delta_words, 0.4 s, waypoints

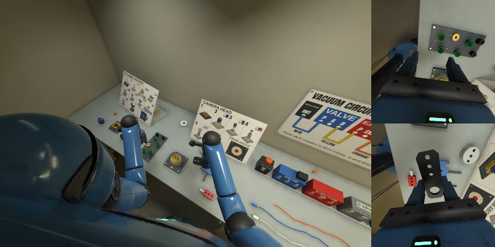R 111 738 336, 1 100 -1, 27 0 96, 44. L -268 749 440, 0 100 0, 52 0 86, 71. Base. Camera 901, 0 77 64, 100 0 0

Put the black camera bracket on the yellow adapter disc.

R left 135 up 7 away 53 cw 15 close 10 L right 0 tipaway 0 B500500500
